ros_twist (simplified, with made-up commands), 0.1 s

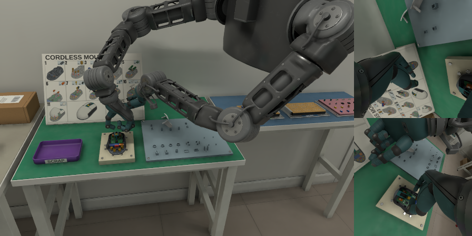R 476 -163 60, 28 -8 -96, -92 25 -29, 12, tips 17 28 106, 17 66 108, 6 43 74, -10 41 66. L 417 -288 82, 77 -39 -51, 63 63 46, 3, tips 15 -34 125, 16 -60 125, 6 -44 74, -10 -41 66. Base. Camera 651 636 587, -40 -77 -50, -90 44 5

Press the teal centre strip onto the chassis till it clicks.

right_twist: {linear: {x: 0.021, y: 0.029, z: -0.001}, angular: {x: 0.13, y: 0.71, z: 0.00}}
right_gripper: {position: 0.013}
right_thumb: {thumb_x: 0.000, thumb_y: 0.000, thumb_z: 0.000}
right_index: {index_x: 0.000, index_y: 0.000, index_z: 0.000}
right_middle: {middle_x: 0.000, middle_y: 0.000, middle_z: 0.000}
right_ring: {ring_x: 0.000, ring_y: 0.000, ring_z: 0.000}
left_twist: {linear: {x: 0.000, y: 0.000, z: 0.000}, angular: {x: 0.00, y: 0.00, z: 0.00}}
left_gripper: {position: 0.003}
left_thumb: {thumb_x: 0.000, thumb_y: 0.000, thumb_z: 0.000}
left_index: {index_x: 0.000, index_y: 0.000, index_z: 0.000}
left_middle: {middle_x: 0.000, middle_y: 0.000, middle_z: 0.000}
left_ring: {ring_x: 0.000, ring_y: 0.000, ring_z: 0.000}
cmd_vel: {linear: {x: 0.000, y: 0.000}, angular: {z: 0.00}}
